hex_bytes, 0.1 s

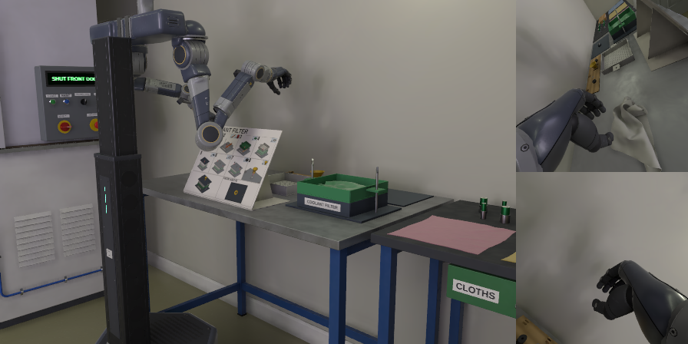R 89 -1 1977, 37 71 60, 37 -71 60, 21, tips 15 29 124, 21 65 126, 4 65 126, -13 65 121, -27 68 109. L -243 212 2292, 5 100 -2, -89 6 45, 41, tips 15 -19 124, 21 -75 125, 4 -75 125, -13 -75 122, -27 -78 109. Base. Camera 1270, 0 17 99, 100 1 0

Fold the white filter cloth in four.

800800800800800800C648008008008008008008008008008008008008008008008008048258138168D691F800800800800800800800800800800800800800800800800800800
